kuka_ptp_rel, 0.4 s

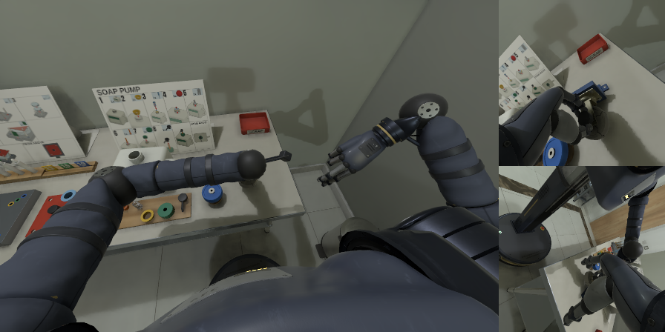R joints -18 57 35 125 111 -102 -91, 312 -340 1004, 31 14 -94, -41 91 0, 96, tips 15 -12 123, 24 105 124, 6 106 125, -10 40 66, -21 39 60. L joints 66 3 -90 104 30 -99 96, 438 -102 901, -1 -1 -100, -100 -1 1, 22, tips 18 -28 124, 23 -66 126, 5 -64 125, -10 -43 56, -22 -42 51. Torso joints 716. Base. Head -16 55. Camera 118 -19 1416, 55 -16 -82, -27 -96 0

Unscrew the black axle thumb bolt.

R: PTP_REL {A1 0.16, A2 0.20, A3 0.02, A4 0.07, A5 0.21, A6 0.01, A7 0.27}
L: PTP_REL {A1 7.62, A2 -12.54, A3 -5.66, A4 -17.67, A5 20.33, A6 -13.57, A7 39.39}
L: GRIP(6.5)
L: SET_thumb({thumb_x -1.7, thumb_y -0.2, thumb_z 0.0})
L: SET_middle({middle_x 0.3, middle_y -1.1, middle_z 0.8})
SET_torso({t1 -1.5})
